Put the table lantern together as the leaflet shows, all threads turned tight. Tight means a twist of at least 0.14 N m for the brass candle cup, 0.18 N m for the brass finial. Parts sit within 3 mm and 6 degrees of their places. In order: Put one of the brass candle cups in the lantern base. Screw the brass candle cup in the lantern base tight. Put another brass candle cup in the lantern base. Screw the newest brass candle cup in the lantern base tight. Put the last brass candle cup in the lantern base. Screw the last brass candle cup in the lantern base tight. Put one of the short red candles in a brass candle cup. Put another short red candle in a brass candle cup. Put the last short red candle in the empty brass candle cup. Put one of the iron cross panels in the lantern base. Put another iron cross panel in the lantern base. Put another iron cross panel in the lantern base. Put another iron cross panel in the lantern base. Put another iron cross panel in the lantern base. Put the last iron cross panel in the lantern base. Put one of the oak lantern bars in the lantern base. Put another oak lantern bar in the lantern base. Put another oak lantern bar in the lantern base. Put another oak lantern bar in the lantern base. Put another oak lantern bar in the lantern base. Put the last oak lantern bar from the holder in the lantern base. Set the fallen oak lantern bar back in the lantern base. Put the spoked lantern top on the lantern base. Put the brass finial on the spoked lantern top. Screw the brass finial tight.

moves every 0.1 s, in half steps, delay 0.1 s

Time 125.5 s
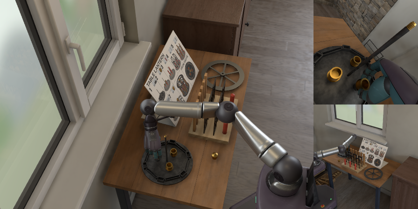C550 R482891505500600500511500401023t515526624i524563625m506564625r490543556l478542551e562845526

R500506500500508500500
R501502503500514500500
R504500501500518500500
R505498498499520502500t500514496i499492498
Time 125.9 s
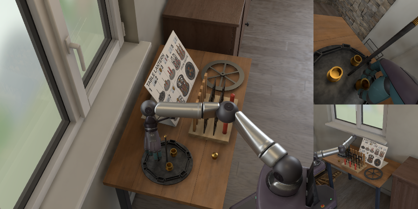C550 R481893505500600500508500400023t515526624i524563625m506564625r490543556l478542551e563845527

R504498495499520502500
R500500494500520500500
R497500497500520500500
R496500500500522500500
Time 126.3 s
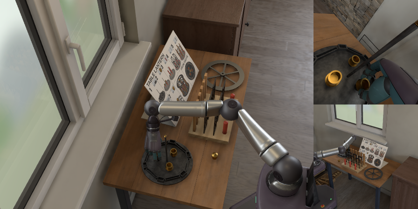C550 R482893504500600500496500400023t514526624i524563625m507564625r490543556l478542551e567844530

R499500502499526502500e526502516
R502502501499536502500t503514497
R503502499500554500500
R500502500500572500500e569480533
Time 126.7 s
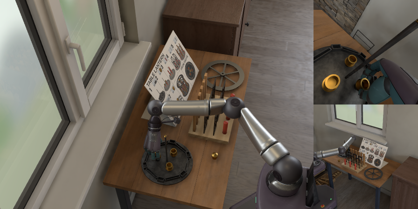C550 R481894504500600500480500402023t514526624i524562625m507564625r490543556l478542551e571844532

R500502500500592500500
R500500500499600502500e577444523
R500500500499594502500
R502498501499580502500
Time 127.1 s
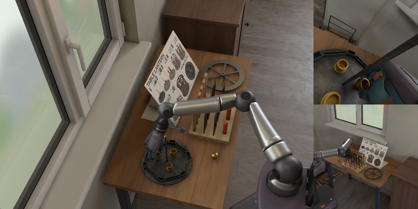C550 R481894504500600501436501424023t515526624i524562625m507564625r490543556l478542551e584838537

R502494501499554502500
R503492499499532502500
R500492500
R501492498500506500500
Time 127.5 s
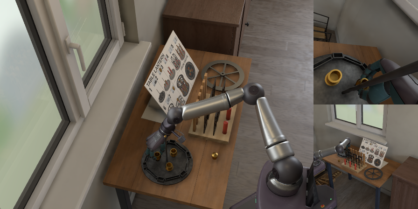C550 R481893504500600500412500453023t514526624i524563626m507564625r490543556l478542551e590826536

hold
hold
hold
Rt502507499i499496499m500497499
Rt500501500i500500501m500499500
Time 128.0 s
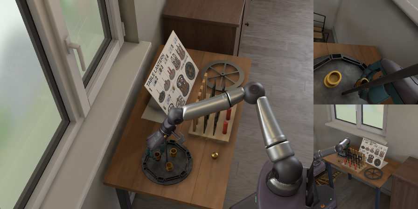C550 R481893504500600500411500455023t514526624i524563626m507565625r490543556l478542551e590825536

Rt500498500i500502500m500502500
Rt500496500i500504500m500504500
Rt500490500i500514499m500511500r500499502l500499501
Rt500488500i500515500m500513500r500500504l501498505
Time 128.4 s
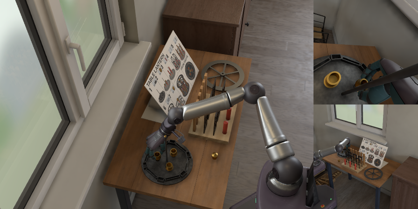C550 R481892504500600500411500455030t514522624i524566626m507568625r490543556l478542551e590824536

Rt500494500r500499503l501499504
Ri499504500r500498506l501498504
Rt501501500r500498505l501499504
Rr500499505
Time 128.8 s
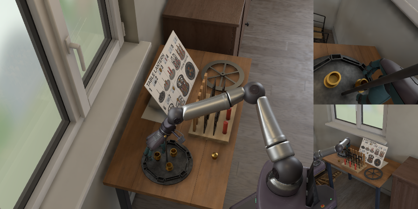C550 R481893504500600500411500455051t514514625i524580626m507579625r490541562l479539556e590825536

R502502501500494500500r500500502l500500503
R502504501500486500500r500500502
R502504501500466500500r500500501e488552515
R501502498500442500500
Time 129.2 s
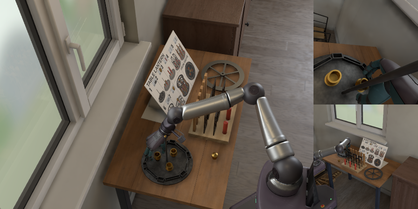C550 R481893505500600500413500451050t515514625i523580626m507580625r490540566l478539559e590826536

R501500498500418500500
R503500499500406500500e431578491
R503498499500400500500
R503500497500402500500
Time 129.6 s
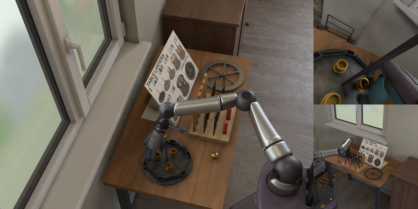C550 R481894505500600500446500416050t515514625i523580626m507580625r490540566l478539559e583839537

R503498497500416500500
R501498496500440500500
R500496494500464500500
R500496483e477508487
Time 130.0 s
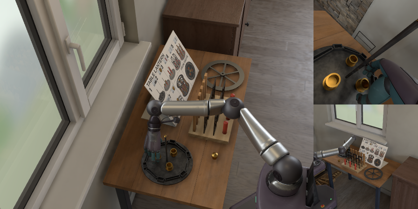C550 R481894504499600500490500401050t515514625i523580626m507580625r490540566l478539559e570844531

R504496474
R510496468
R520498471
R527498474
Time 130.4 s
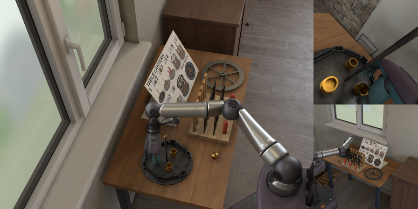C550 R482893500500600500494500400055t514510625i523580626m507580625r490540566l478539559e568845530

R527498468500500500500t502507500
R518498451t501509500
R493498446t500510499
R463500456t499508499
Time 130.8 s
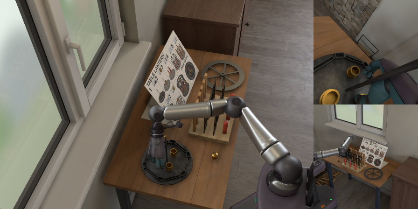C550 R486893494500600500494500400052t516513625i523580626m507580625r490540566l478539559e571844532

R449500483
R454500519t499499500e458510471
R471498538t499496501e475512482
R488498543e486512492
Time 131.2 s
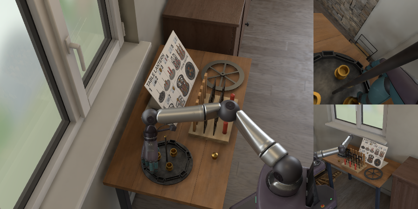C550 R478893492500600500494500400045t516520624i523580626m507580625r490540566l478539559e564844527

R505500538t500492501
R519500529t502491501
R526500516t503491500
R527500508t507492500
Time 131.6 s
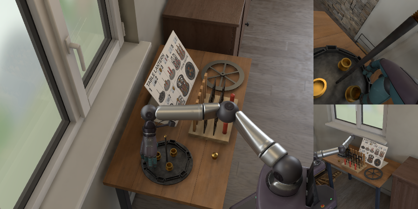C550 R478893498499600500495500400048t508516624i523580626m507580625r490540566l478539559e563845527

R527500502t510495500
R526498499t512500501
R527498495t512505501
R532498489t509509501
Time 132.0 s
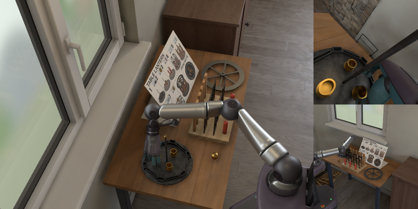C550 R482893499500600500494500400061t514504624i523580626m507580625r490540566l478539559e567845530

R529498475t505511500
R519498456t501510500
R493500450t496504500
R464500459t495500500
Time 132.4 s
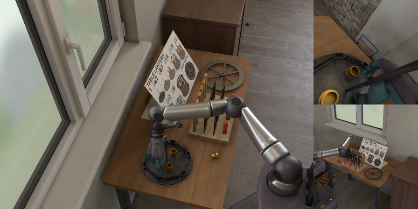C550 R486893494500600500494500400049t520515624i523580626m507580625r490540566l478539559e571844532

R451500483t495499500
R454498519e456512470
R472498539
R489500545t499497500
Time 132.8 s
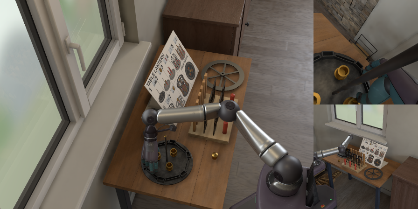C550 R478893492500600500494500400047t515518624i523580626m507580625r490540566l478539559e564844528

R505500538t500493500
R517502528t502491501
R525500518t503491501
R529500509t507492501
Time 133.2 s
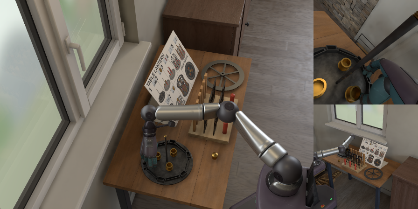C550 R478893498499600500494500400048t508517624i523580626m507580625r490540566l478539559e563845527

R527500502t510494501
R526500499t512499500
R527498495t512505500
R531498491t510509500
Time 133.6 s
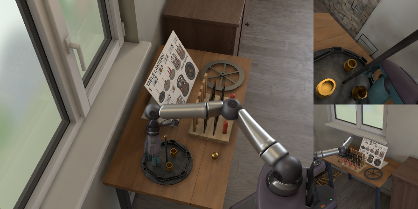C550 R482894499500600500494500400061t514504624i523580626m507580625r490540566l478539559e567845530

R531498475t506511500
R519500456t502509500e512500507
R493500450t496504500e484506492
R463500456t494501500
